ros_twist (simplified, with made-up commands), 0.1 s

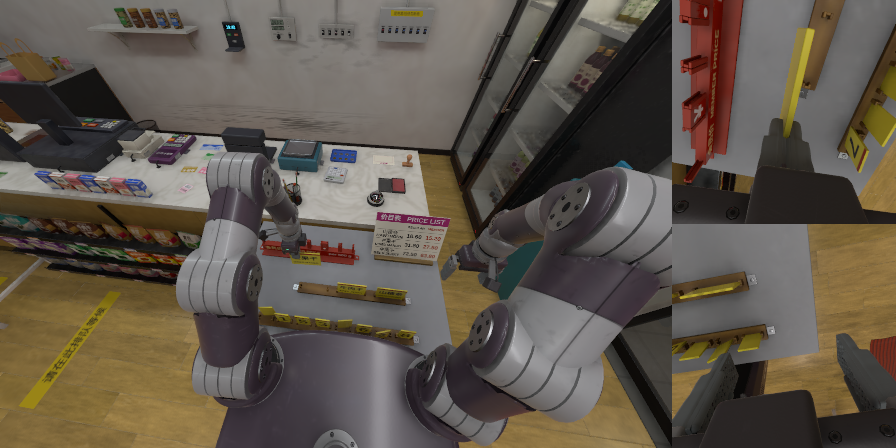R 343 -320 325, 1 0 -100, 0 -100 0, 94. L 429 201 209, 1 0 -100, -100 -4 0, 4. Base. Camera 17 7 914, 63 7 -78, 11 -99 0

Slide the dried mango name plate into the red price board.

right_twist: {linear: {x: 0.002, y: 0.004, z: 0.000}, angular: {x: 0.00, y: 0.00, z: 0.00}}
right_gripper: {position: 0.094}
left_twist: {linear: {x: 0.147, y: 0.199, z: 0.022}, angular: {x: 0.03, y: 0.06, z: -0.15}}
left_gripper: {position: 0.000}
cmd_vel: {linear: {x: 0.000, y: 0.000}, angular: {z: 0.00}}
